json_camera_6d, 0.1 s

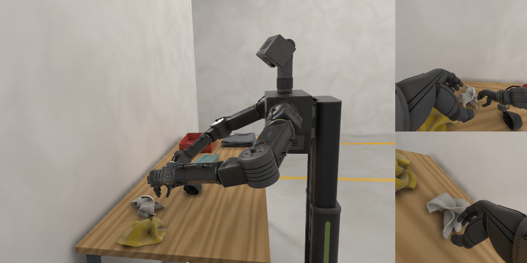R -169 312 1410, 0 97 23, -100 -2 9, 28, tips 12 19 104, 18 59 105, 3 60 105, -11 60 102, -23 62 92. L -134 178 1125, 19 29 94, 98 -1 -20, 52, tips 12 -7 104, 18 -72 105, 3 -71 105, -11 -71 102, -23 -74 92. Base. Camera 676, -6 -97 -22
{"right": {"position": [-0.169, 0.312, 1.410], "rotation": [-0.089, 0.227, -0.970, -0.996, -0.017, 0.087], "gripper": 0.028, "thumb": [0.012, 0.019, 0.104], "index": [0.018, 0.059, 0.105], "middle": [0.003, 0.060, 0.105], "ring": [-0.011, 0.060, 0.102], "little": [-0.023, 0.062, 0.092]}, "left": {"position": [-0.134, 0.178, 1.125], "rotation": [0.048, -0.958, 0.284, 0.980, -0.009, -0.199], "gripper": 0.052, "thumb": [0.012, -0.007, 0.104], "index": [0.018, -0.072, 0.105], "middle": [0.003, -0.071, 0.105], "ring": [-0.011, -0.071, 0.102], "little": [-0.023, -0.074, 0.092]}, "base": [0.000, 0.000, 0.000]}

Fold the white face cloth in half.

{"right": {"position": [-0.168, 0.322, 1.415], "rotation": [-0.080, 0.228, -0.970, -0.997, -0.014, 0.079], "gripper": 0.028, "thumb": [0.013, 0.019, 0.104], "index": [0.018, 0.059, 0.105], "middle": [0.003, 0.060, 0.105], "ring": [-0.011, 0.061, 0.103], "little": [-0.023, 0.062, 0.092]}, "left": {"position": [-0.134, 0.178, 1.125], "rotation": [0.048, -0.958, 0.284, 0.980, -0.010, -0.199], "gripper": 0.052, "thumb": [0.012, -0.008, 0.104], "index": [0.018, -0.072, 0.105], "middle": [0.003, -0.070, 0.105], "ring": [-0.011, -0.071, 0.102], "little": [-0.023, -0.074, 0.092]}, "base": [0.000, 0.000, 0.000]}
